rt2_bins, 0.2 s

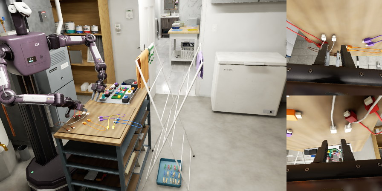R 420 105 70, -4 73 -68, -100 -6 0, 29. L 418 234 104, -1 -63 -78, 100 0 -1, 29. Base. Camera 1542 -879 848, -46 78 -43, 87 49 -4

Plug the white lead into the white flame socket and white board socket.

0 128 129 124 128 128 128 188 128 128 128 128 128 128 188 128 128 128
